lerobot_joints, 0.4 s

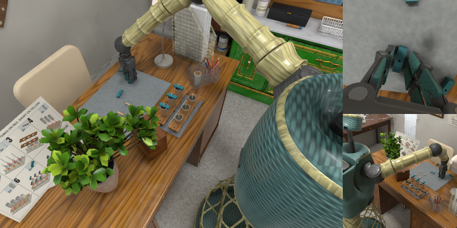R joints 113 36 22 75 -48 -49 -62, 850 -476 38, 0 0 -100, 95 -30 0, 30. Torso joints 647. Base. Camera 296 335 942, 21 -56 -80, -95 -32 -3
{"j1.pos": 113.1, "j2.pos": 36.2, "j3.pos": 21.6, "j4.pos": 75.4, "j5.pos": -48.0, "j6.pos": -48.5, "j7.pos": -61.7, "grip.pos": 26, "t1.pos": 646.6, "forward.pos": 0.0, "left.pos": 0.0, "turn_left.pos": 0.0}

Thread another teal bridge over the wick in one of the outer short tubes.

{"j1.pos": 112.6, "j2.pos": 35.8, "j3.pos": 21.5, "j4.pos": 75.0, "j5.pos": -48.1, "j6.pos": -48.5, "j7.pos": -62.0, "grip.pos": 0, "t1.pos": 646.6, "forward.pos": 0.1, "left.pos": 0.0, "turn_left.pos": 0.0}
